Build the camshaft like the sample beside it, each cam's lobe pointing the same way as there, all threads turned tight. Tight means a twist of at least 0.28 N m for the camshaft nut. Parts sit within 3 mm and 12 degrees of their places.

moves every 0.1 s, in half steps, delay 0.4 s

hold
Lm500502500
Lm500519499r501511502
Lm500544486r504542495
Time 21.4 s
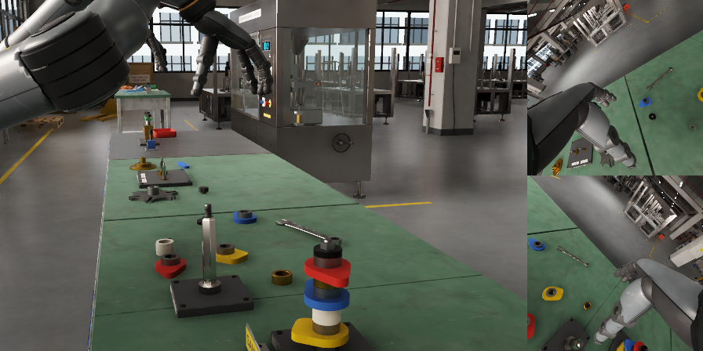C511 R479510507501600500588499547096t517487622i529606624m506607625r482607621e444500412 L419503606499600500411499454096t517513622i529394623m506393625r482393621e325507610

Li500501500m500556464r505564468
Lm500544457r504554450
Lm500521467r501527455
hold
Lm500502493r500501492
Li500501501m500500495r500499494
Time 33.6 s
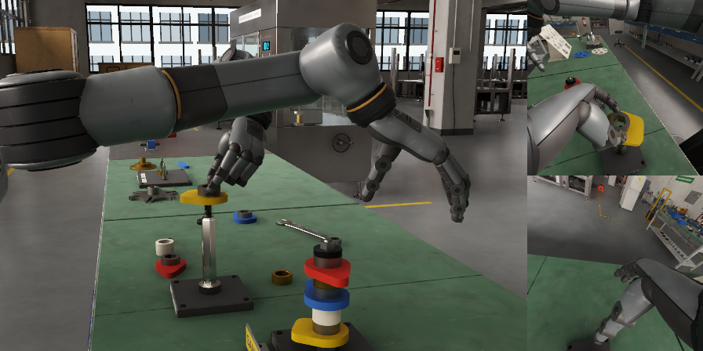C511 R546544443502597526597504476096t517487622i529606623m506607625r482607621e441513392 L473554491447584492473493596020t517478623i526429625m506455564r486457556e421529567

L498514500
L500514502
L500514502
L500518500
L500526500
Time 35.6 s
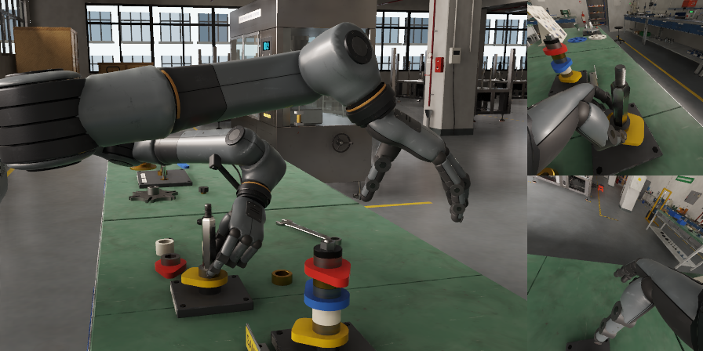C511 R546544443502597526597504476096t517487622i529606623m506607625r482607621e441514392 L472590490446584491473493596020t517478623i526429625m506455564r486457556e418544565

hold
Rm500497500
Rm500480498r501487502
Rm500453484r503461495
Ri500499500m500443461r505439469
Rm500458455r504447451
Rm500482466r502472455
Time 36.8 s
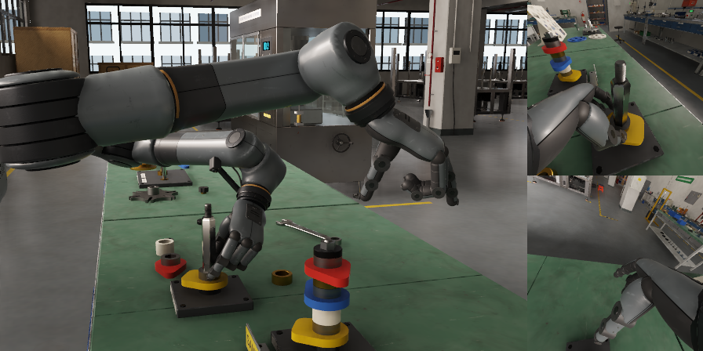C511 R545544443502597526597504476071t517487622i529605624m506544578r487540575e441514393 L472591490447584492473493596020t517478623i526429625m506455564r486457556e418544564

R468512540502492500500t500507502 Lt500501500
R459516551504484501500t500504500i500496500 L502498502t500502500i500498500
R447522564506478501500t500503499 L509488507t500502500i500499500
R437528576506476501500 L522476517t500504500i500497500
R428530583506476501500t499500500 L530466534500490498500t500510500i501491500m500501505r500502504
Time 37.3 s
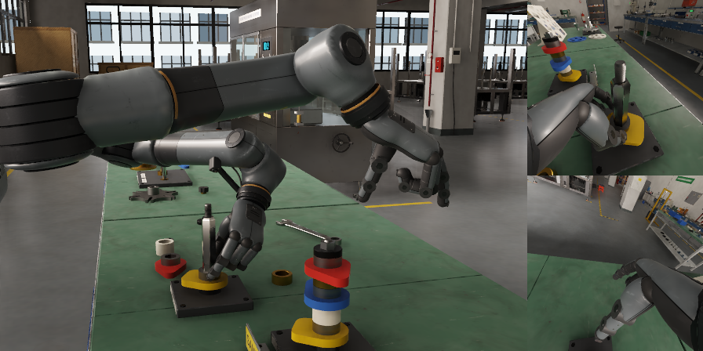C511 R543545447502597526597504478058t517495624i528596625m506544575r487540567e440514391 L472591490447584492473493596022t517479623i526427625m506455564r486457556e418544565

R424532587506478501500t499500500e493500493 L531460555501474496500t500514500i502486500m500502507r500503506
R421534590506478501500t500501500 L532454581501460492500t500514500i501487500m500502508r500502507
R421534590504480503500 L529452603503454492500i501493500m500500506r500501506e459480597
R420538588504480503500 L525452616503452492500m500499504r500500505
R422536586506480503500 L520454624503452492500
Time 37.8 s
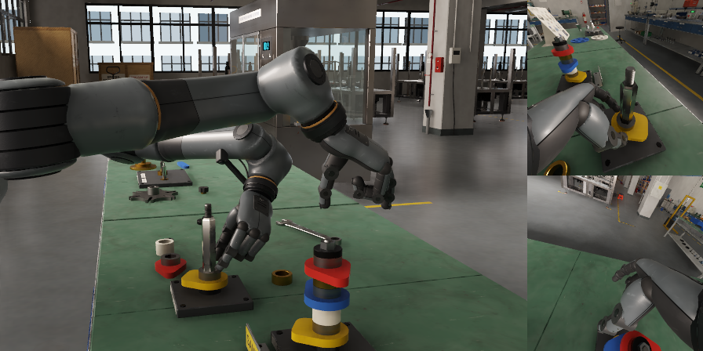C511 R526552466496595530600505498053t517498624i528593625m506544575r487540567e437515388 L478585496448585489468493594031t517486623i527420625m506456566r487458558e418541568

R422538584506482503500 L513456625505456495500
R420538584504482503500 L511458627505458495500m500500501r500500501
R418538584504482503500 L509460628505460495500
R420538584504482503500e524534531 L505462628504460497500e442470553
R420538584506482501500e525534538 L503462628506462497500
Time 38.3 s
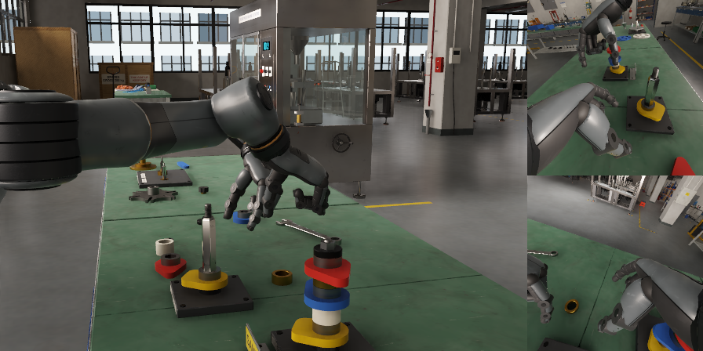C511 R505562490489594533598506517052t517500623i528593625m506544575r487540567e440520390 L485573525463589472431494572048t517497623i527410625m506456574r487460566e404537593

R418538582506480501500 L503462628506462497500
R417540580504480503500 L501462627506462497500
R417540580503480504500 L499462627506460497500
R419540578505478505500 L497464627506460499500
R419540576506478503500 L497462627506458499500e463470517
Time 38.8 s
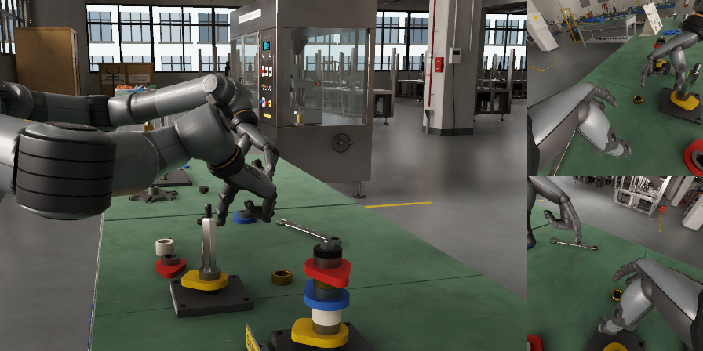C511 R485572511483593534595506532052t517500623i528593625m506544575r487540567e445528397 L487563556478591466410495544048t517498623i527410625m506456575r487460567e391531605

R426538569506478503500 L497464625508454499500e464466515
R434534558506478503500 L496464623510452499500
R447530545504480503500e505522537 L495468610510452501500
R457526535502484502500 L498472593510452501500
R473518521502492502500 L499482568508460501500
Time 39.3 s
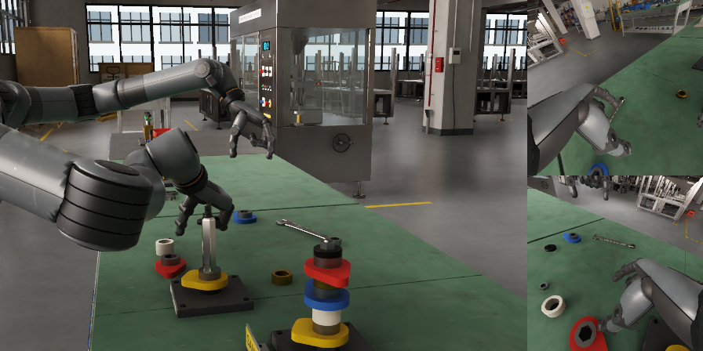C511 R460583534473591533585507552052t517500623i528593625m506544575r487540567e450543414 L488552594494594466400495503048t517498623i527410625m506456575r487460567e377522613

L502490549506472501500
R500502500 L502494529504484501500
hold
hold
R493502509t500502500 L498500498500500500500
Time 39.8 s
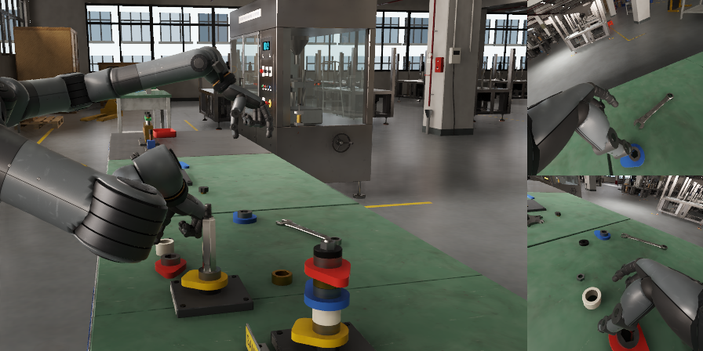C511 R448590544467589530577507563052t517500623i528593625m506544575r487540567e451548421 L488546620506596474408496462048t517498623i527410625m506456575r487460567e374518614

R483508520t500507500i500495500
R478514525t500512500i499490500 L500500500
R478516527t500512500i499490500
R483518522500498500500t500511500i499490500
R488520517t500510500i499489500
